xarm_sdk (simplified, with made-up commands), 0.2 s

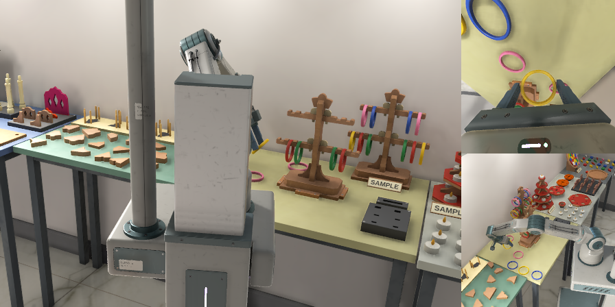R 649 -77 92, -22 -43 -87, 96 -23 -13, 76. Base. Camera -1018 -86 692, 93 6 -36, 8 -100 4
arm.set_servo_cartesian([649.3, -77.3, 92.2, -171.2, 28.0, 80.9])
arm.set_gripper_position(584)
base.move(0.0, 0.0, 0.0)

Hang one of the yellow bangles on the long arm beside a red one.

arm.set_servo_cartesian([624.8, -82.7, 103.9, -167.9, 37.7, 83.7])
arm.set_gripper_position(555)
